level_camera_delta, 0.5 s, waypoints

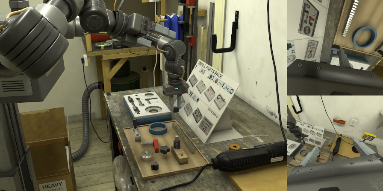R 36 188 887, 81 43 40, 56 -34 -76, 110. L 128 624 1366, 1 100 0, -96 1 -28, 25. Camera 722, -2 38 93, 100 4 0

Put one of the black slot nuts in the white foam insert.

R500500500500500500500 L410501589500430498475
